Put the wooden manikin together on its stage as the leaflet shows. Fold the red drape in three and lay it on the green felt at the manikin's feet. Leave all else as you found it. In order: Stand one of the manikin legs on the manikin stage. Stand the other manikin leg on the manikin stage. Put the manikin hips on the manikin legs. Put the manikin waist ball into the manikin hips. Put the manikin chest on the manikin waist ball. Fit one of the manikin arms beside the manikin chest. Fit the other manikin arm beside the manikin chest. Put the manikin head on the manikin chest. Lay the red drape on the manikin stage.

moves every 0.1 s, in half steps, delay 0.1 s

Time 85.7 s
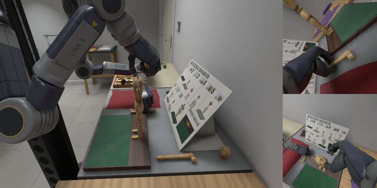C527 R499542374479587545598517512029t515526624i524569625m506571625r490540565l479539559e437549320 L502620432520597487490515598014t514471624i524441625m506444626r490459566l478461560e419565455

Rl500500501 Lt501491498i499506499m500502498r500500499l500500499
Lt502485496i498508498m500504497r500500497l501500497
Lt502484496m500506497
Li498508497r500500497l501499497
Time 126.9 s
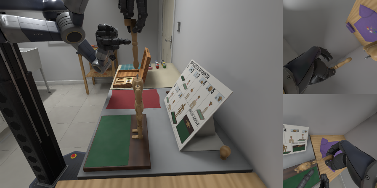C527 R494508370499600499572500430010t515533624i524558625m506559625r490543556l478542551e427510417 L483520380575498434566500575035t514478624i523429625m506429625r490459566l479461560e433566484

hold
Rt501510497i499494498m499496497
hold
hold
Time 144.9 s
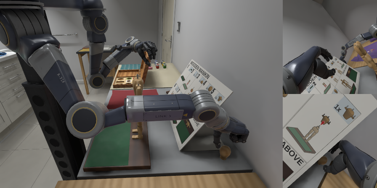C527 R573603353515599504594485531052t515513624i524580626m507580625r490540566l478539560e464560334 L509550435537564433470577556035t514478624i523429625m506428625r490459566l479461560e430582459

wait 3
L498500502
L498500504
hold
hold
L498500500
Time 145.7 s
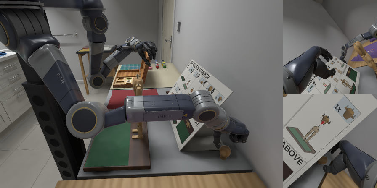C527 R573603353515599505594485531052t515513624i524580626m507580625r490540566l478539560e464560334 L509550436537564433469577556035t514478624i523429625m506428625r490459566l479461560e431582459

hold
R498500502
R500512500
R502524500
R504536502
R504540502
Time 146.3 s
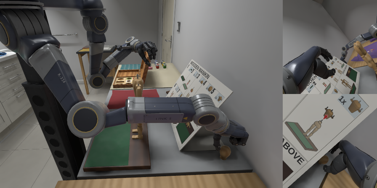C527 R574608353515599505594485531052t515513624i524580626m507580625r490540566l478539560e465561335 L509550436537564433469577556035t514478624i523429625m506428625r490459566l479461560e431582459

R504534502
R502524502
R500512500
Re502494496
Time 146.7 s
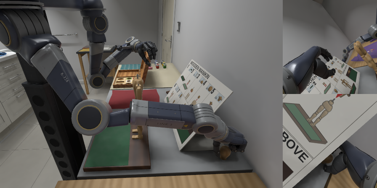C527 R575614353515599505594485531052t515513624i524580626m507580625r490540566l478539560e466561337 L509550436537564433469577556035t514478624i523429625m506428625r490459566l479461560e431582459

hold
hold
Rt500506500i500495500m500496500
Rm500495500
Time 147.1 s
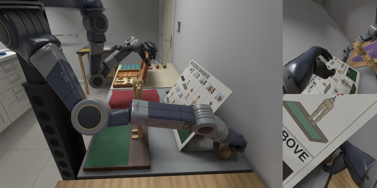C527 R575614353515599505594485530050t515514624i524579626m507580625r490540566l478539560e466560336 L509550436537564433469577556035t514478624i523429625m506428625r490459566l479461560e430582459

Rt500506500i500494500
Rt500505500i500494500m500495500
Rt500504500i500494500m500495500
Rt500504500i500494500
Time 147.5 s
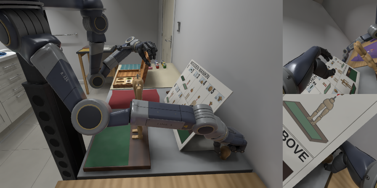C527 R575614353515599505594485530036t515521625i524571626m507573625r490540566l478539560e466560336 L509550436537564433469577556035t514478624i523429625m506428625r490459566l479461560e430582459

Rt500504500i500493500m500495500
Rt500504500i500493500m500496501
Rt500500499i499499499m500495500
Ri499500499m500495500
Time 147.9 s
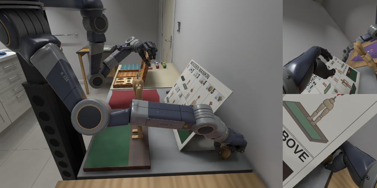C527 R575614353515599505594485530030t514522625i525567626m506568626r490540566l478539560e466560336 L509550436537564433469577556035t514478624i523429625m506428625r490459566l479461560e430582459

Rt501504499i499495499m500499499
Rt501510499i500493499m500499499r500500499l500500499
Rt501513499i499492499m500498499r500500497l501500497
Rt501512498
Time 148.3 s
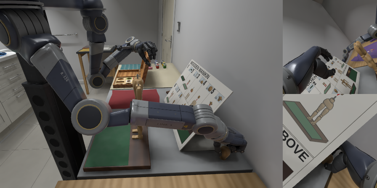C527 R575614353515599504594485530029t515522624i524566626m507567625r490540565l478539559e466560336 L509550436537564433469577556035t514478624i523429625m506428625r490459566l479461560e430582459

R498496502m500496499r500500497l501501497
R498486500r500500497l501501497
R496474498i499492498
R491466487r500500497l500500498
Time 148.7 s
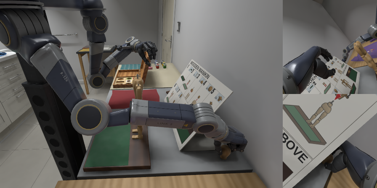C527 R574612353515599504594485531029t514523624i524566626m507567625r490540561l479540555e466560335 L509550436537564433469577556035t514478624i523429625m506428625r490459566l479461560e430582459

R484462475502498500500r500501497l500500498
R473458462502496500500
R466452457500494500500r500501497l500501498
R465434461500492500500t501511498
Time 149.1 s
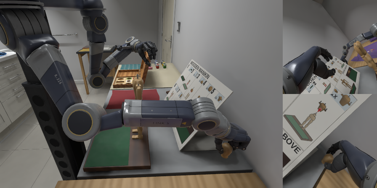C527 R570603346515599505593484533029t514523624i524566626m507567625r490541558l479540553e461561330 L509550436537564433470577556035t514478624i523429625m506428625r490459566l479461560e430582459

R463414469500490500500t501513498i499492498r499501498
R460404473500488500500t501514497i499491498m499495498l500501499
R456402478500486502500r500501499e491478461
R452404480500486502500t502513497r500501499
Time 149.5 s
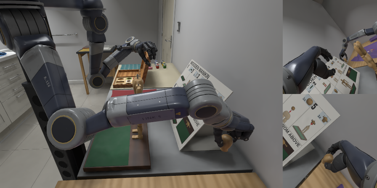C527 R561583339515599507590484541028t514523625i525566626m506567625r490542556l478541551e457559323 L509550436537564433469577556035t514478624i523429625m506428625r490459566l479461560e430582459

R448406484500486502500
R445408489502486502500
R441410493502486500500
R436414497500486500500
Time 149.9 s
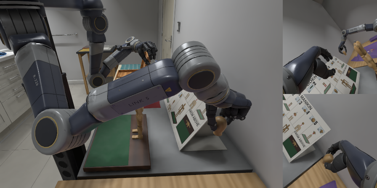C527 R549564336514599508585483550028t514523624i525565626m506567625r490543556l478542551e454555317 L509550436537564433470577556035t514478624i523429625m506428625r490459566l479461560e431582459

R430416502500486502500e488478471
R425422510500486502500e488478471
R423428517500486502500
R422434525502486502500
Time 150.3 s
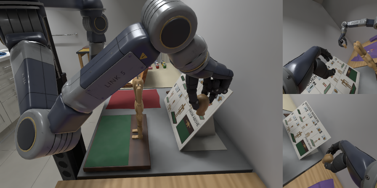C527 R533547338513599509580484558028t514523624i525565626m506567625r490543556l478542551e451552311 L509550436537564433470577556035t514478624i523429625m506428625r490459566l479461560e431582459

R418440531502486502500
R415448541500486502500
R416454549500486502500e489490487
R419464559502486502500e480484478
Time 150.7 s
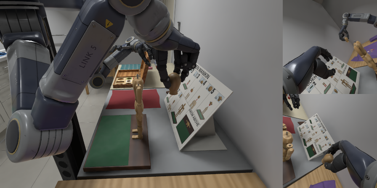C527 R516536346512599511573484566028t514523624i525565626m506567625r490543556l478542551e448550309 L509550436537564433470577556035t514478624i523429625m506428625r490459566l479461560e431582459

R422472569502486502500e476476472
R430480578502486502500e484476477
R439488585502486502500e503484492
R454496594502486502500
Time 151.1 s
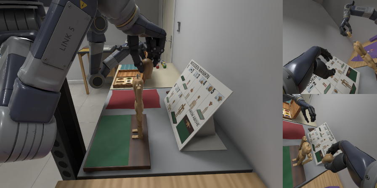C527 R500531361510599512567484573028t514523624i525565626m506567625r490543556l478542551e445546304 L509550436537564433470577556035t514478624i523429625m506428625r490459566l479461560e430582459

R466502597502486502500
R481510586500488500500
R490516567500490500500
R495516539
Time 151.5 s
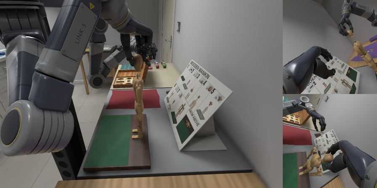C527 R495534379509599513560485579028t514523624i525565626m506567625r490543556l478542551e453546308 L509550436537564433469577556035t514478624i523429625m506428625r490459566l479461560e431582459

R497514514502498500500
hold
hold
hold
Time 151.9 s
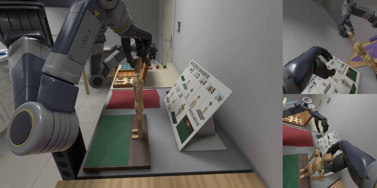C527 R495536381508599514559484579028t514523624i525565626m506567625r490543556l478542551e453548309 L509550436537564433470577556035t514478624i523429625m506428625r490459566l479461560e431582459

R498500502
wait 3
R498502502500500502500i498491497m501496499
R500506504498500504500
R500508504
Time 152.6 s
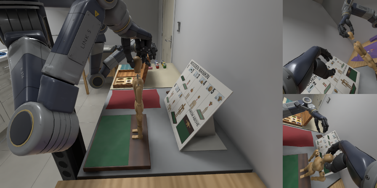C527 R495536381507599514559485579028t514523624i525565626m506567625r490543556l478542551e453548309 L509550436537564433470577556035t514478624i523429625m506428625r490459566l479461560e431582459

R498508504500500502500
R496508502
R498508502
R498506502
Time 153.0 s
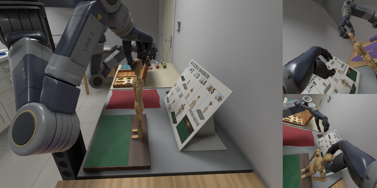C527 R495538382506599514560486579028t514523624i525565626m507567625r490543556l478542551e452549310 L509550436537564433469577556035t514478624i523429625m506428625r490459566l479461560e431582459

R498504500
R498502500
hold
hold
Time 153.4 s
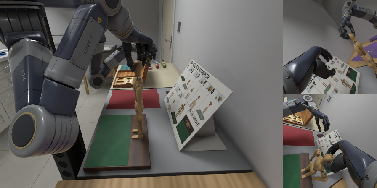C527 R495539382506599514560486579028t514523624i525565626m507567625r490543556l478542551e452550310 L509550436537564433469577556035t514478624i523429625m506428625r490459566l479461560e431582459

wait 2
R498506502498500500500
R498512502
R496514502
R496512500498500498500
R498506500
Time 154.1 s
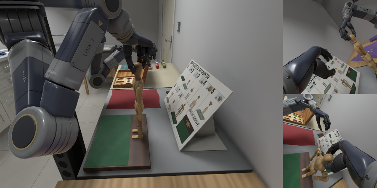C527 R495542382506599513560486579028t514523624i525565626m507567625r490543556l478542551e450552311 L509550436537564433469577556035t514478624i523429625m506428625r490459566l479461560e431582459

hold
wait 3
Rt501507499i499496499m500498500
Rt500500501i500499500m500499500
Rt500498500i500501500m500501500
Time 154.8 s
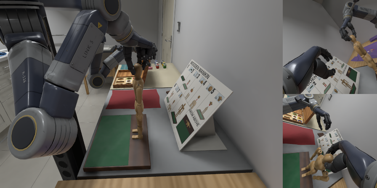C527 R495542382506599512559487579031t514521625i525566626m507567625r490543556l478542551e450552311 L509550436537564433470577556035t514478624i523429625m506428625r490459566l479461560e431582459

Rt500497500i500503500m500503500
Rt500497500i500504500m500504500
Rt500493500i500511500m500508500r500499502l500499501
Rt501492500i499513500m500511500r500497503l500499504
Rt501495500i499510500r500498506l500499503
